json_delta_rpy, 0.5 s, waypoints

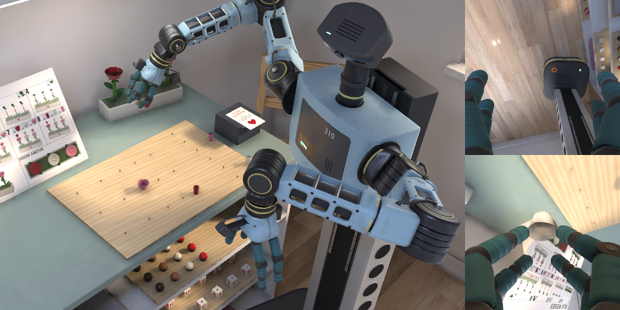R 382 -555 1009, 48 -13 -87, 26 97 0, 27, tips 18 -21 131, 19 22 131, -19 18 131, -19 -19 130. L 447 233 1110, 0 0 -100, 0 -100 0, 112, tips 19 66 131, 19 -66 131, -19 -66 131, -19 66 131. Base. Camera 960 917 2012, -43 -67 -61, -87 49 8

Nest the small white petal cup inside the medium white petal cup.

{"right": {"position": {"x": -84.2, "y": -186.0, "z": 34.0}, "rotation": {"roll": -0.7, "pitch": 0.0, "yaw": -34.1}, "grip": 0.11, "thumb": {"thumb_x": 0.0, "thumb_y": 2.1, "thumb_z": -0.6}, "index": {"index_x": 0.0, "index_y": -3.6, "index_z": -1.1}, "middle": {"middle_x": 0.0, "middle_y": -0.1, "middle_z": -0.1}, "ring": {"ring_x": 0.0, "ring_y": -0.1, "ring_z": 0.0}}, "left": {"position": {"x": 0.0, "y": -0.1, "z": -0.1}}, "base": {"forward": -0.1, "left": -0.1, "turn_left": 0.0}}
